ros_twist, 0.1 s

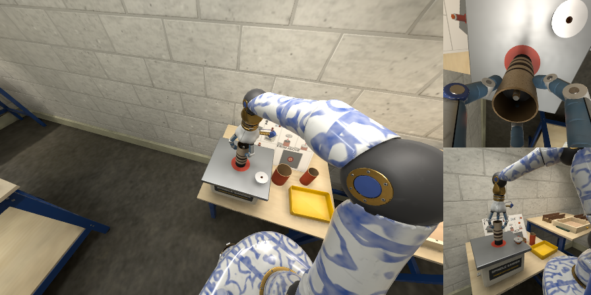R 373 379 309, 7 9 -99, -100 -2 -8, 49, tips 0 -32 146, 28 16 147, -28 16 146. Base. Camera 0 199 810, 49 40 -78, 63 -78 0

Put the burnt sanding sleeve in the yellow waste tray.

twist: {linear: {x: 0.002, y: 0.004, z: 0.173}, angular: {x: 0.00, y: 0.00, z: 0.00}}
gripper: {position: 0.034}
thumb: {thumb_x: 0.000, thumb_y: 0.000, thumb_z: 0.000}
index: {index_x: 0.000, index_y: 0.000, index_z: 0.000}
middle: {middle_x: 0.000, middle_y: 0.000, middle_z: 0.000}
cmd_vel: {linear: {x: 0.000, y: 0.000}, angular: {z: 0.00}}
